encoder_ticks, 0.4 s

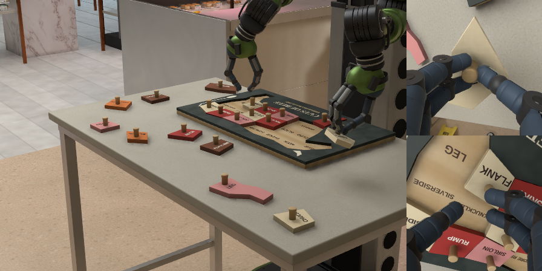R joints -35 -39 126 -35 -87 -87, 222 -183 934, -4 9 -100, -57 82 9, 21, tips 0 -19 145, 12 18 146, -12 19 147. L joints 28 -18 121 -11 -110 -54, 347 330 974, 42 -17 -89, -82 36 -45, 2, tips 0 10 146, 12 -11 147, -12 -8 146. Torso joints 794. Base. Camera 1424 1324 1475, -54 -77 -34, -82 58 -2
1651,1608,3477,1653,1059,1053,21,0,-19,145,12,18,146,-12,19,147,2363,1840,3422,1919,797,1434,2,0,10,146,12,-11,147,-12,-8,146,794,0,0,2048

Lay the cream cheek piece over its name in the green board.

2049,1700,3433,1653,1056,954,22,0,-20,145,12,19,147,-12,19,147,2085,1767,3472,2086,785,2228,0,0,5,143,12,-6,145,-12,-4,145,794,0,0,2048
